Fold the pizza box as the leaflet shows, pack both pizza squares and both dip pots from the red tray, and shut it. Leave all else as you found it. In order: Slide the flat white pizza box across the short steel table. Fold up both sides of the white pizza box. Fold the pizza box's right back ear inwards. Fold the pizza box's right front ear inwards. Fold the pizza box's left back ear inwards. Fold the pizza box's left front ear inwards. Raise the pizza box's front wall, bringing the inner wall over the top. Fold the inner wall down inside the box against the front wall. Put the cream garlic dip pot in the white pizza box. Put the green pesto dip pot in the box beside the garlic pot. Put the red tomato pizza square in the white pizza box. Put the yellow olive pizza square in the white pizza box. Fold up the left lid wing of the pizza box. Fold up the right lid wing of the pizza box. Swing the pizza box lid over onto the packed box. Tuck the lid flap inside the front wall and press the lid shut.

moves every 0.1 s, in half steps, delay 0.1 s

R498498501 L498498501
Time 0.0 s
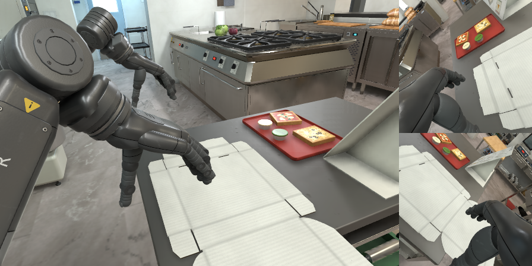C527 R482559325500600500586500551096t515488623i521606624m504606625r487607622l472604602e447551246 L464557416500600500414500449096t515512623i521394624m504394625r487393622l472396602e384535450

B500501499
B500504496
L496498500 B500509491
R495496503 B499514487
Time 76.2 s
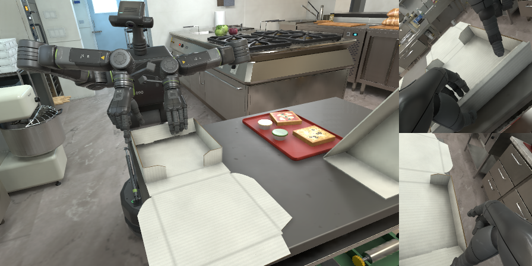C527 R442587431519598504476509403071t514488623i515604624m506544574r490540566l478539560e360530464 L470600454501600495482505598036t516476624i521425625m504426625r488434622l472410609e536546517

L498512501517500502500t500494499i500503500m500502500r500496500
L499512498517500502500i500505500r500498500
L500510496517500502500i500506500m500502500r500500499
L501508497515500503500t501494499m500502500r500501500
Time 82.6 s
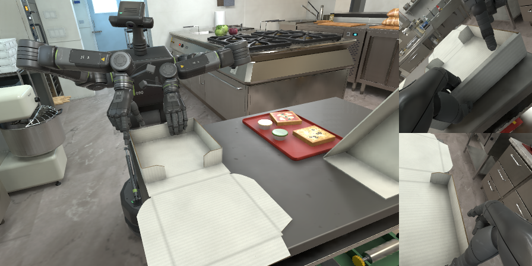C527 R442589430518598501476505403071t515488623i515604624m506544574r490540566l478539560e361530464 L469602456503599483483517597003t515458622i520439625m504441624r488444621l472435609e537547517

R500512504478500505500
R500512509482500505500
R499516507488500504500 Ll500502500
R501518506493500504500t498503501
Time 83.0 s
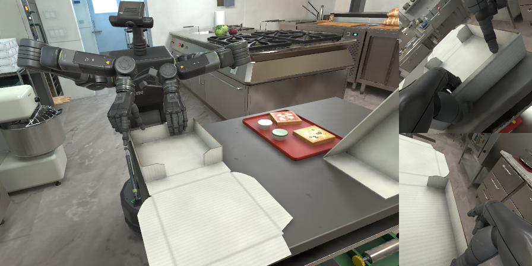C527 R441590429516598489476493403073t516485622i515604624m506544574r490540566l478539560e362530464 L469602456503599484483517597003t515458623i520439625m504441624r488444621l472437609e537547517

Rt498504501
Lt503475488r500505498l501502500
Rt498506502
Lt502481492i500515494m501505497r500504498
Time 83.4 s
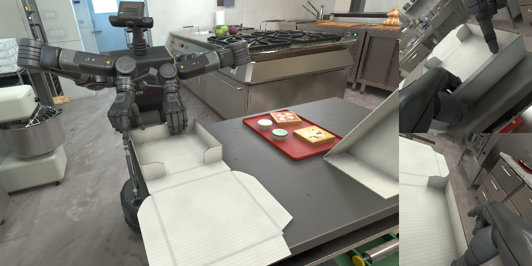C527 R441590429517598489476493403074t516485622i515604624m506544574r490540566l478539560e362530464 L469602456503599483483517597003t515459623i520439625m504442624r488444621l472438609e537547517

Rt498507502 Lt501486495i501513495m501504498l500501500
Lt501488496i501511496m500503499
Rt498507502 L500494500t501490496i500510496m500502499r501503499
Rt498508502 Lt500490497i499509497m500501500r501502499l500501500
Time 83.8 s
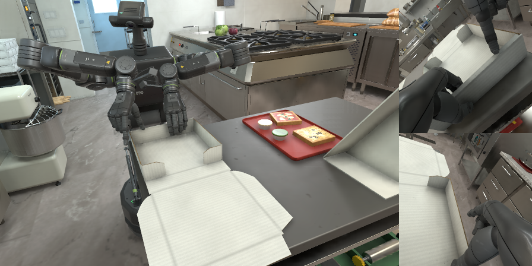C527 R442590429517598489476493403073t515485622i515604624m506544574r490540566l478539560e362530464 L469602456503599483483517597004t516460624i521440625m504442624r487445620l473440609e537547517

Lt500491497i499508497
Lt500492497r500501499
Rt498509503 Li500507498
hold
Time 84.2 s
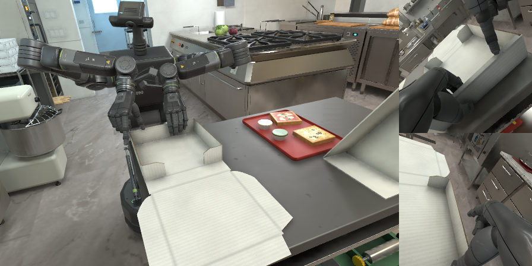C527 R442590429517598489476493403073t515486622i515604624m506544574r490540566l478539560e362530464 L469602456503599483483517597005t515461624i521440625m504442625r488445620l473441609e537547517

Lt500493498i500505498m500500499r500500499
Rt498509503 Lt500497499i500502499m500500499r501500500
Lt500501500i499500500m500499500r500500501
Rt498509503 Lt500501500i500499500r500499500l500499500
